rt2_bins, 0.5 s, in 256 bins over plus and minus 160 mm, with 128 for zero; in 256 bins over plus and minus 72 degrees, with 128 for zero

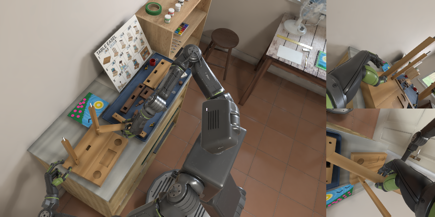R 432 33 219, 82 14 -55, -46 73 -50, 24, tips 13 29 126, 22 68 126, 2 69 124, -10 40 66, -22 39 60. L 576 317 129, -8 -99 -8, -99 9 -9, 32, tips 15 -23 125, 24 -70 126, 6 -71 126, -10 -40 66, -21 -39 60. Base. Camera 84 483 1276, 19 -51 -84, -87 -49 10

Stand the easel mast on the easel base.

0 164 185 148 156 112 112 229 128 128 128 128 128 128 128 128 128 128 128 128 128 128 128 128 128 128 128 128 128 170 128 128 128 128 128 128 128 128 128 128 128 128 128 128 128 128 128 128
